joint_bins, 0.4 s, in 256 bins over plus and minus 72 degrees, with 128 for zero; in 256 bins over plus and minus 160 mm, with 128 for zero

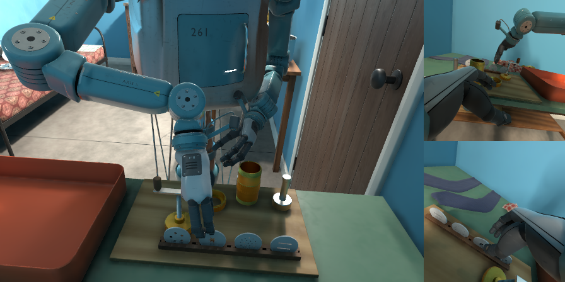R joints 65 37 -89 103 22 -73 107, 518 -151 88, 8 19 -98, 91 -42 0, 27, tips 15 26 124, 21 68 125, 4 68 125. L joints -20 20 -34 113 49 -16 10, 267 -22 58, 1 -85 -53, -98 9 -16, 74, tips 15 -2 125, 21 -91 126, 4 -92 125. Torso joints 339. Base. Camera 881 -296 490, -80 32 -51, 35 93 3

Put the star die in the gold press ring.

126 126 128 125 126 130 128 54 128 131 128 128 125 128 128 125 128 128 128 128 128 128 128 128 197 128 128 128 128 128 128 128 128 128 128 128 128 128
